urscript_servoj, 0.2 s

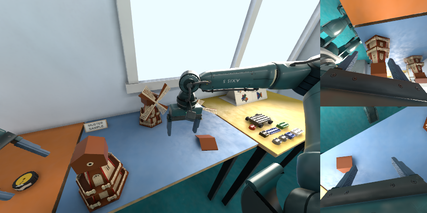R joints 132 56 -125 119 -69 81 67, 385 -246 141, 0 1 -100, 23 97 1, 99. L joints 120 69 -112 111 132 -76 103, 383 220 170, -11 -55 -83, 92 -37 13, 87. Torso joints 256. Base. Camera 113 -34 449, 80 -33 -50, -38 -92 0
servoj([2.3006, 0.9835, -2.1731, 2.0735, -1.2130, 1.4166, 1.1736]) # right
rq_move(25) # right
servoj([2.0922, 1.2093, -1.9537, 1.9417, 2.3047, -1.3270, 1.7890]) # left
rq_move(54) # left
set_torso([0.256])
set_base([0.000, 0.000, 0.0000])

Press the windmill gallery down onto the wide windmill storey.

servoj([2.2265, 1.1437, -2.1508, 2.0645, -1.3276, 1.4808, 1.0982]) # right
servoj([2.0787, 1.2173, -1.9667, 1.9769, 2.3315, -1.2241, 1.9277]) # left
set_torso([0.257])
